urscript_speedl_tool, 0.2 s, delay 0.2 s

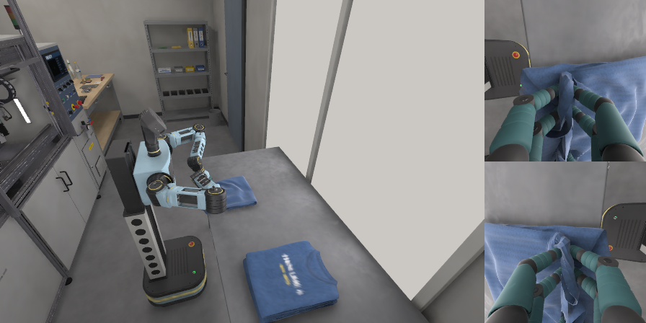R -169 954 967, 30 95 8, -92 31 -25, 1, tips 18 -7 131, 19 11 131, -19 14 130, -19 -4 131. L -218 954 1123, 30 95 8, 92 -31 25, 1, tips 18 8 131, 19 -10 131, -19 -6 132, -19 11 131. Base. Camera 1810, 0 56 83, 100 -1 0

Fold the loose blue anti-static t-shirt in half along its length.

speedl(in_tool([0.001, 0.008, 0.006, -0.17, 0.02, -0.01]), a=5) # right
rq_move(239) # right
set_thumb([-0.002, -0.166, 0.065]) # right
set_index([0.000, 0.193, 0.105]) # right
set_middle([0.000, 0.175, 0.095]) # right
set_ring([0.000, -0.206, 0.112]) # right
speedl(in_tool([-0.002, -0.013, 0.007, 0.17, -0.02, 0.00]), a=5) # left
rq_move(239) # left
set_thumb([-0.004, 0.161, 0.063]) # left
set_index([0.000, -0.198, 0.105]) # left
set_middle([0.000, -0.213, 0.113]) # left
set_ring([0.000, 0.190, 0.105]) # left
set_base([0.000, 0.000, 0.00])
